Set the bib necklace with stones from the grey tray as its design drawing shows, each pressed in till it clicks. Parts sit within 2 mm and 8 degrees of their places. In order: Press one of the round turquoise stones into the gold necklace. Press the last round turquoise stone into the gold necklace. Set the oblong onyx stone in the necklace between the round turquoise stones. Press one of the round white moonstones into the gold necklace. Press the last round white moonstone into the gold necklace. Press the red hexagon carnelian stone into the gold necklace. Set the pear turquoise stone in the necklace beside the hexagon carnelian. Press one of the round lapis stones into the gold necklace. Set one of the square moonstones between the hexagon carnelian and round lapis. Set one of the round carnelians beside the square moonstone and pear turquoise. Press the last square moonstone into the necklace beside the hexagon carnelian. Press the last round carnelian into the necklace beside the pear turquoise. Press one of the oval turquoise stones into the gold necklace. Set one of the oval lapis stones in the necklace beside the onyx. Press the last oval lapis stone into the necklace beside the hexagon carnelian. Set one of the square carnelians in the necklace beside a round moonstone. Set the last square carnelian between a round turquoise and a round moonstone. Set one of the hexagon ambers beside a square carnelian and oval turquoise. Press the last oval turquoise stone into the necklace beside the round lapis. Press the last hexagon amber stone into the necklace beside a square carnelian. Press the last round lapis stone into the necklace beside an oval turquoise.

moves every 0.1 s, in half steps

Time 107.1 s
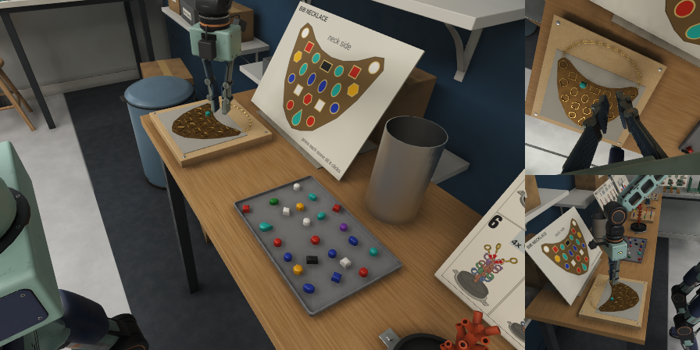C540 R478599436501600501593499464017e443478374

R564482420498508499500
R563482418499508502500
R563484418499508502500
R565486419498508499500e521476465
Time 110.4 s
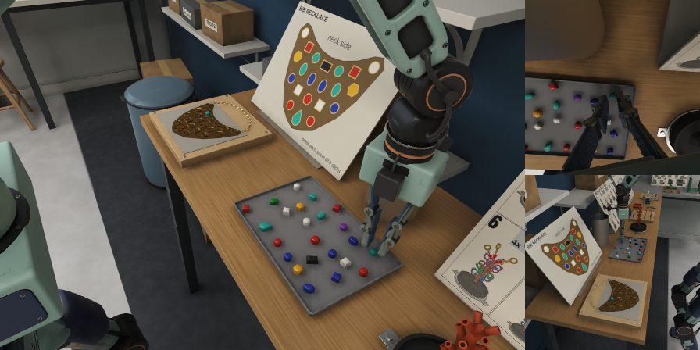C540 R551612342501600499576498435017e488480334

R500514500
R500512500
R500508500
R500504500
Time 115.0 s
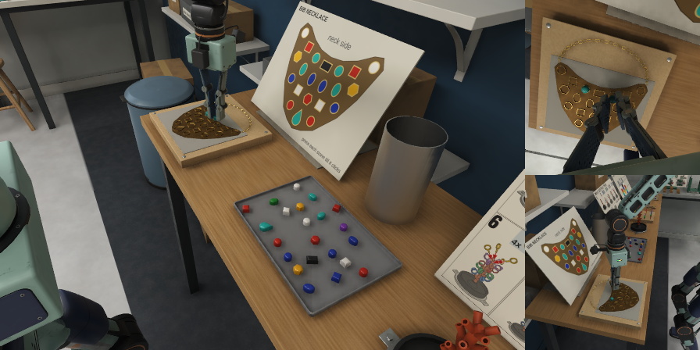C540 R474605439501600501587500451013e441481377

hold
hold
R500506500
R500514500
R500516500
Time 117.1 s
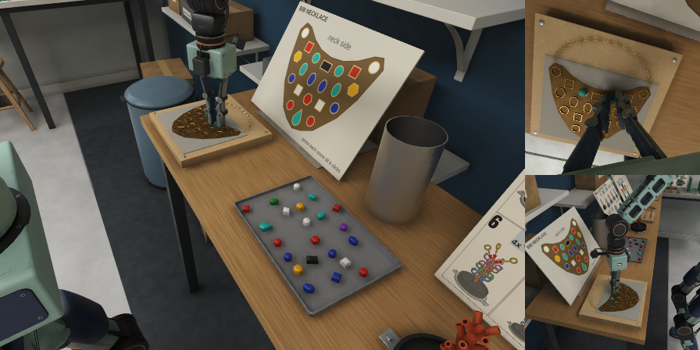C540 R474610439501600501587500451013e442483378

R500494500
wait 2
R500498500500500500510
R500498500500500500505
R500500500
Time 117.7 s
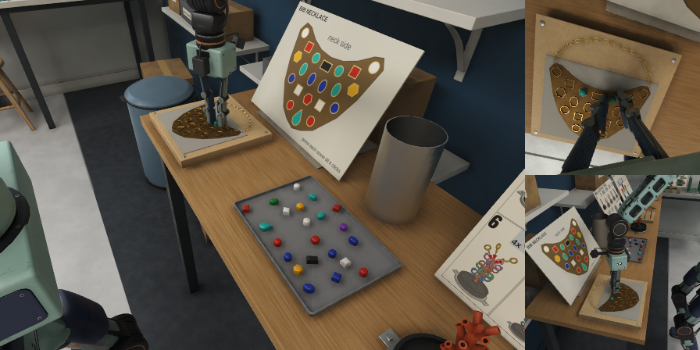C540 R474609439501600501587500451018e442483378

hold
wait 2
R500498500
R500496500
R500488500
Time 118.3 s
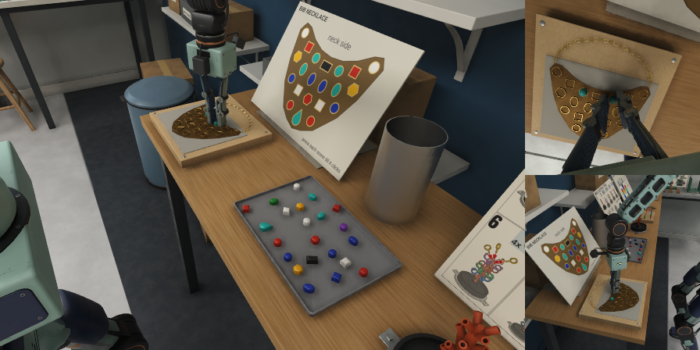C540 R474609439501600501587500451018e442483378

R501480496
R506472484500502500500
R516468469500506500500
R528468448500512500500
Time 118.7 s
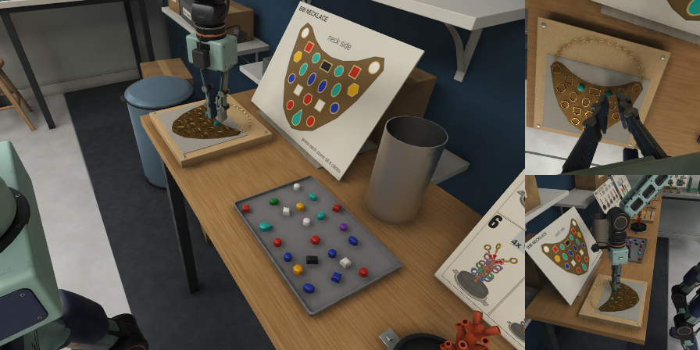C540 R475604436501600502586500450018e441478375

R536472429499516502500
R545474412499522502500
R548476405498526499500
R550478399498528499500
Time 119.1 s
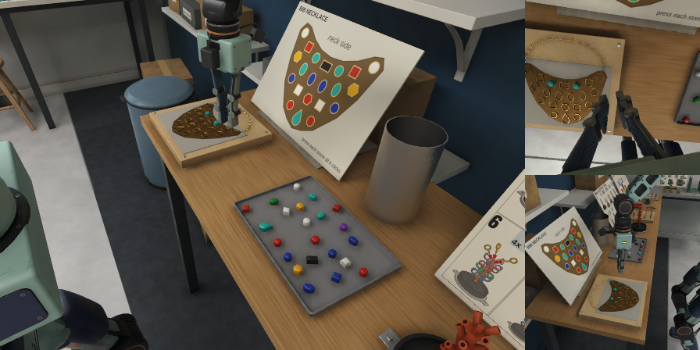C540 R484598418501600501577500436018e444468365

R551482402499530502500
R551486402499530502500
R551490402497528500500e509478464
R549494400498528499500e511482468
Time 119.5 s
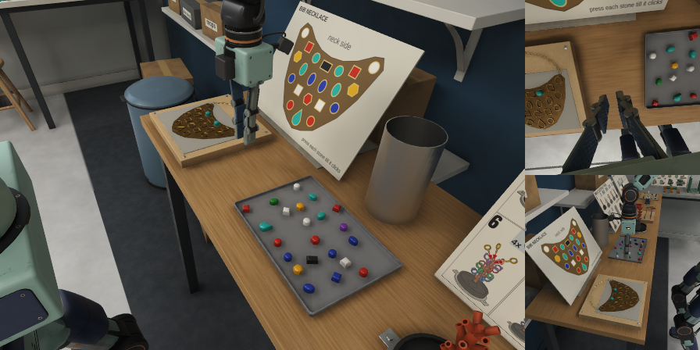C540 R495594396501600501561500421018e447462355

R552500400498530499500e517486467
R551506402499530502500e524492471
R552510400499530502500
R551514402498528499500
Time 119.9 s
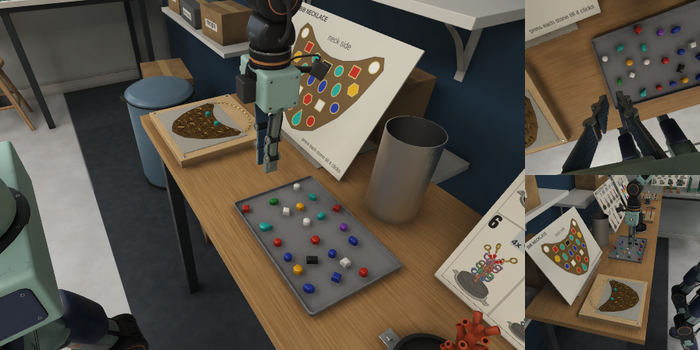C540 R506595374501600501542500409018e452460348

R549518400498528499500
R549522403500530500500
R550526406500530500500
R546530411498530499500
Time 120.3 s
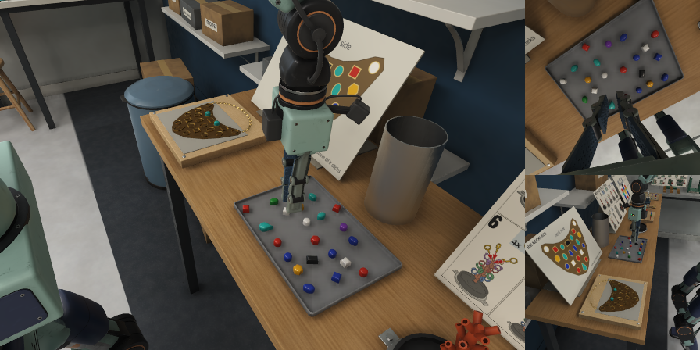C540 R515599355501600501523500403018e462461342

R542532421498528499500
R533534439500524500500
R522536458500520500500
R509530479498512499500
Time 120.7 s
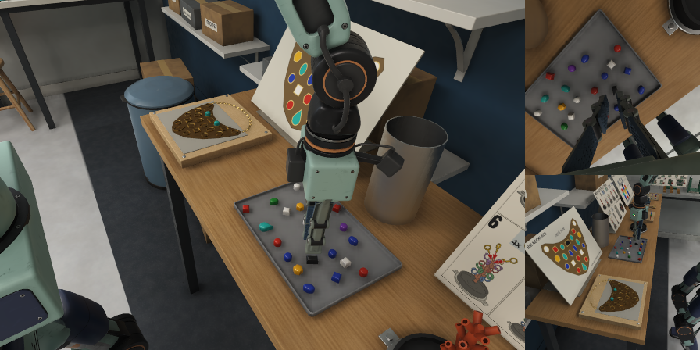C540 R524607338501600500502500400018e471466338

R504522493498508499500
R501512498
hold
hold
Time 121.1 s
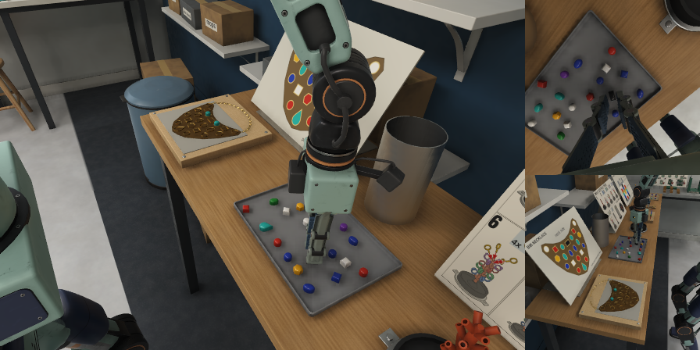C540 R524610337501600500499500400018e473468339

R500500500
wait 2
R500508500500498500500
R502514501
R502514501
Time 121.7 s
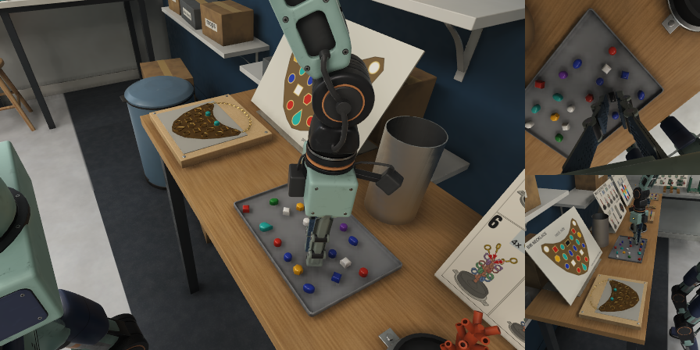C540 R524612337501600500500500400018e474469339

R500512500
R500510500
R500508500
R500506500
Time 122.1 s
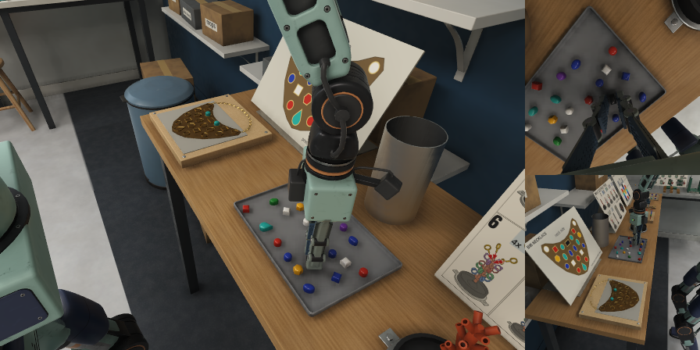C540 R524614337502600500500500400018e476470339

R500504500
hold
R500500500500498500482
hold
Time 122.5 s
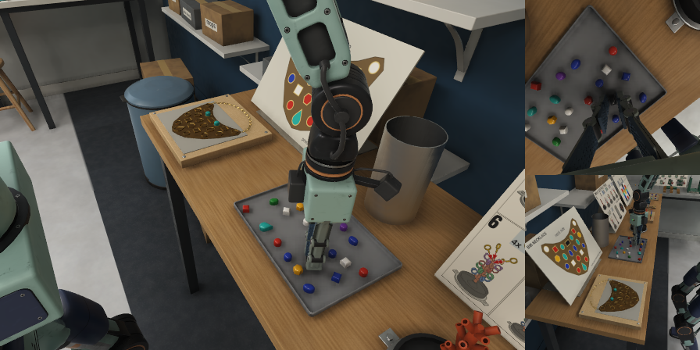C540 R524615337501600500501500400015e476471339

hold
hold
hold
hold
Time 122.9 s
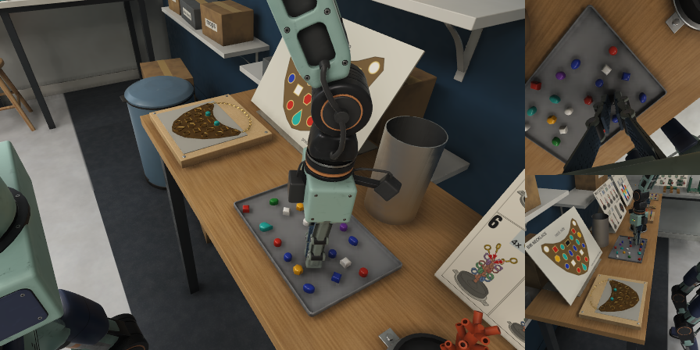C540 R524615337501600500501500400010e476470339

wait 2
R500494500
R499486502
R499476502
R499470502
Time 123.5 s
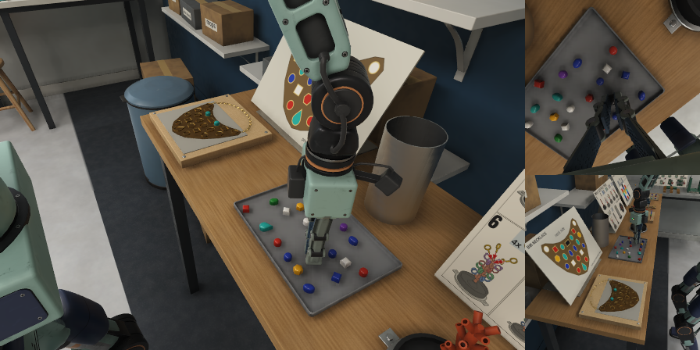C540 R524612337502600500501500400010e474469339

R496468507
R491472514499496502500
R485474527499490502500
R478476542500486500500
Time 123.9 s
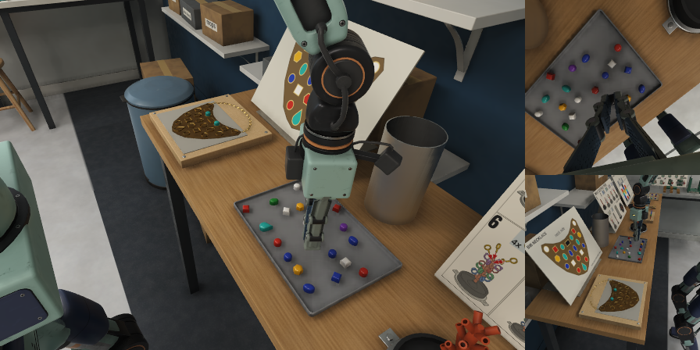C540 R522606340501600500504500400010e469465340

R472478552500482500500
R468478557500478500500
R470480558500472500500
R469482560500468500500
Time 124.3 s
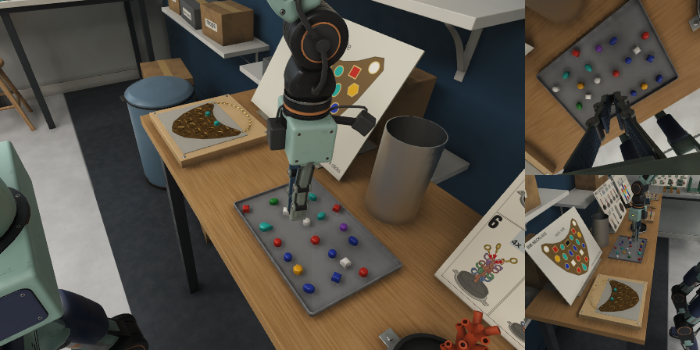C540 R516601353502600500521499402010e462461343

R470482561500466500500
R470482558500464500500
R470484558502464501500
R470486558502464501500
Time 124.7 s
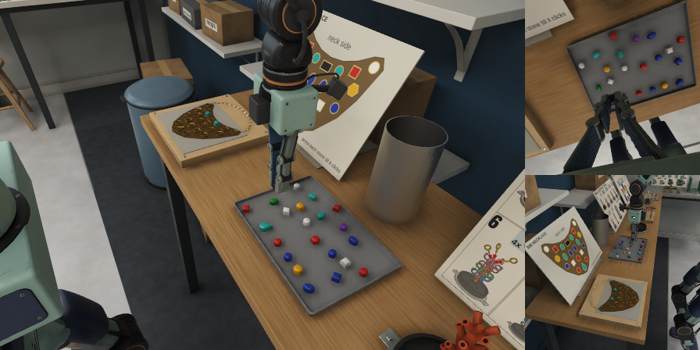C540 R510597364502600500543499410010e456459344

R469486560500464500500e476498516
R469488560500464500500
R467490561500464500500
R469490560500464500500
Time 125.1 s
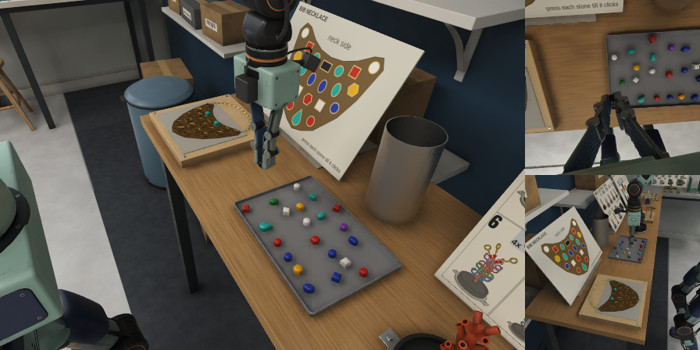C540 R504594377502600500566499425010e451459348

R467492561502464501500
R469494562502464501500
R467496561500462500500
R469498560500464500500
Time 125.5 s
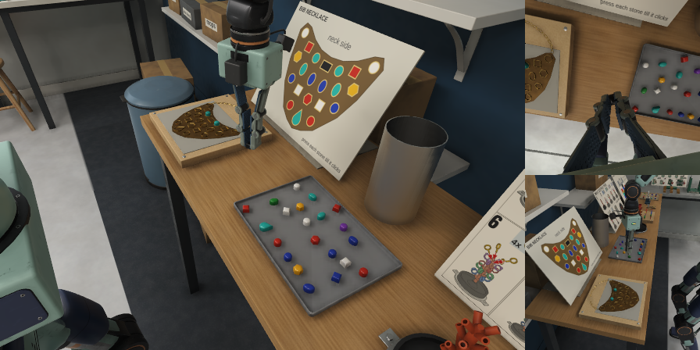C540 R496593393501600500586499449010e449460351

R469500562500464500500
R469500562500464500500
R467502561502464501500
R467504561502464501500
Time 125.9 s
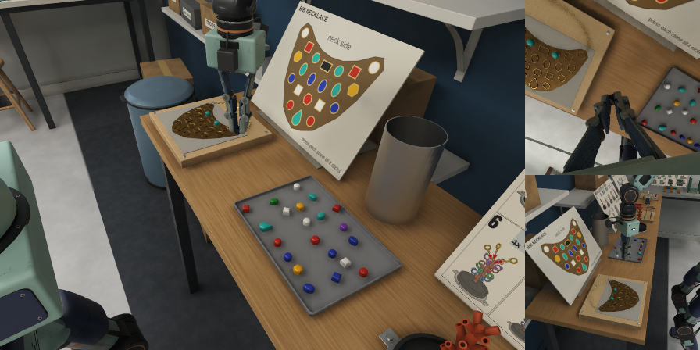C540 R489593406501600500597499474010e448463356

R469506560500464500500
R469506562501464498500
R467508561501464498500
R467510561502462501500
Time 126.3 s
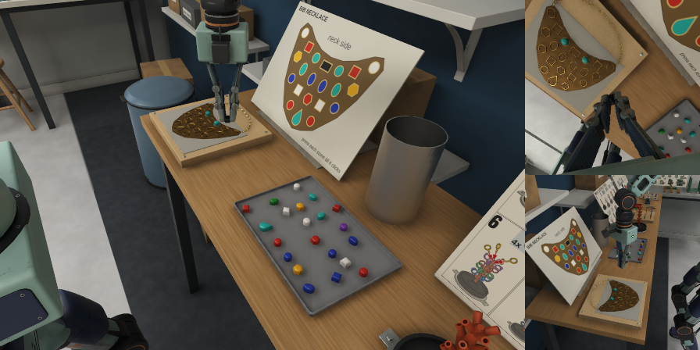C540 R483594418501600500600499498010e448467362

R469510560502464501500
R470512561500464500500
R469514560501466498500
R470516558503468500500
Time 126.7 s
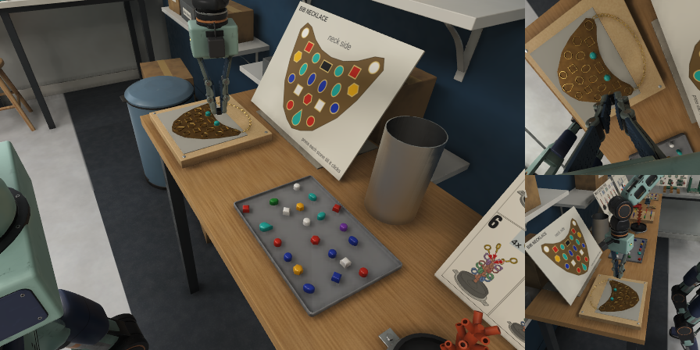C540 R476597431501600500597499526010e448473368

R470520555502470501500
R476524548500474500500
R483526536500480500500
R491526521503486500500
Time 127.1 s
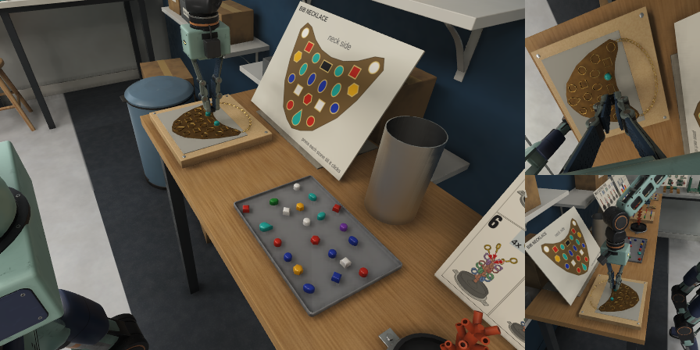C540 R470602443501600500588499547010e448481375

R495520509503490500500
R497514503500494500500
R499508502500496500500
hold
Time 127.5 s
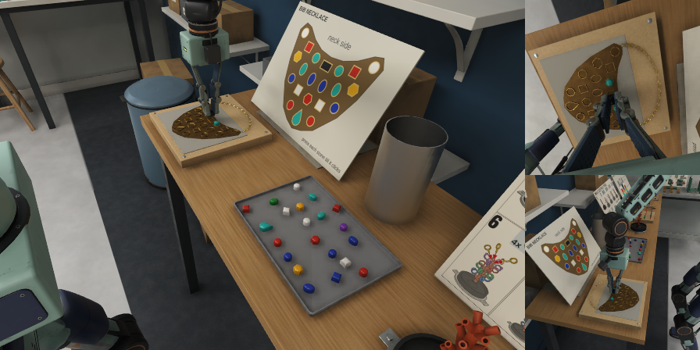C540 R469605445501600501586499552010e448483376

R501502498
hold
hold
hold
R497508500
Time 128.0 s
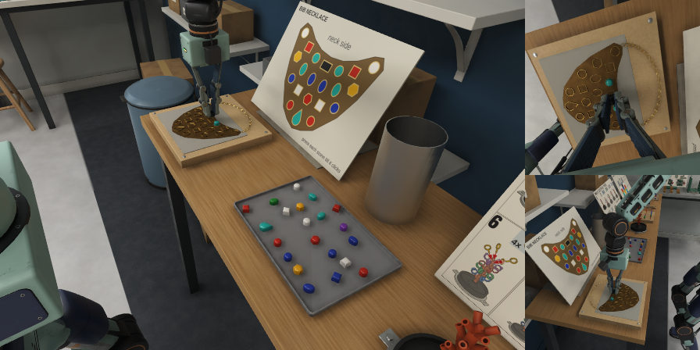C540 R469606445501600501586499552010e448483376

R497514500499500502500
R499516502
R502512501
R500508500
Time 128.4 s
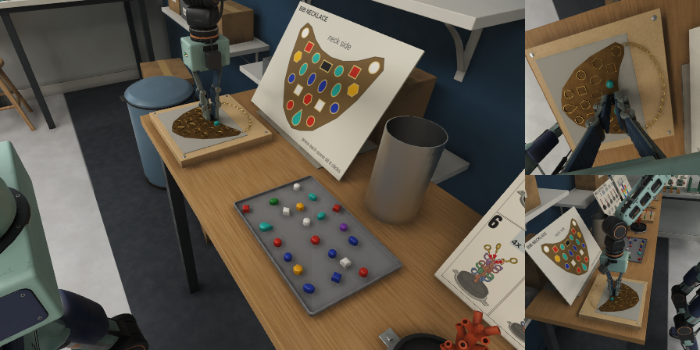C540 R469609445500600500586500552010e449485378

R500506500
R500508500
R500512500
R500516500
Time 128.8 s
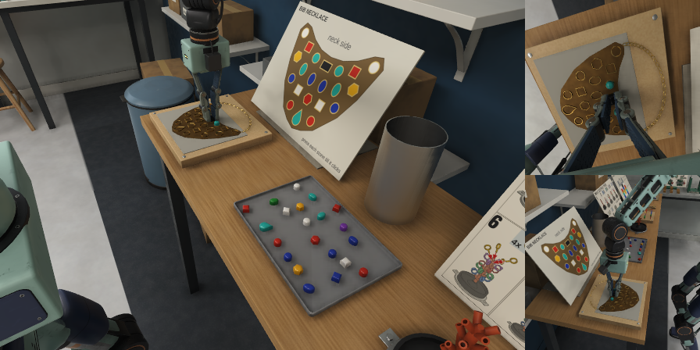C540 R469610445500600501586499552010e449486378

R500522500
R500526500e495512509
R500526500
hold
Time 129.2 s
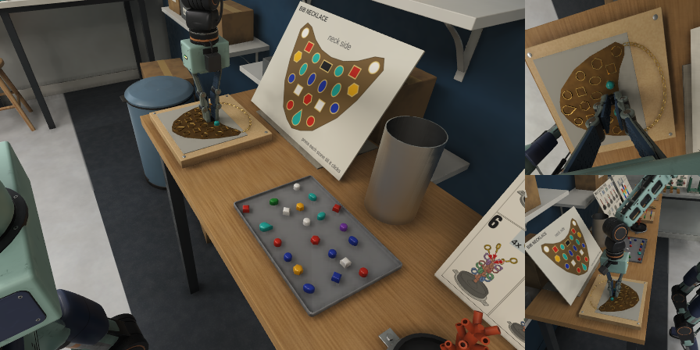C540 R469610445501600501586499552010e448486379

hold
R500516500
R500506500
R500500500
